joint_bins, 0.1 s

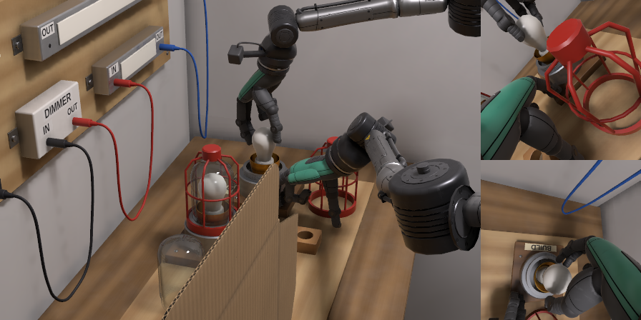R joints 105 40 -114 62 92 -70 54, 615 -318 139, -29 17 -94, 80 -49 -34, 55, tips 14 12 124, 24 81 125, 6 82 125, -10 40 66, -21 39 59. L joints 73 -19 -92 52 32 -63 69, 509 -248 36, 8 -2 -100, -96 27 -8, 96, tips 15 12 123, 23 -106 124, 6 -106 125, -10 -41 67, -21 -39 60. Torso joints 310. Base. Camera 247 929 736, 28 -85 -45, -95 -31 -1

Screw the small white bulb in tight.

122 129 138 123 135 130 77 147 128 128 128 128 128 128 128 128 128 128 128 128 128 128 128 128 128 128 128 128 128 128 255 128 128 128 128 128 128 128 128 128 128 128 128 128 128 128 128 128 128 128
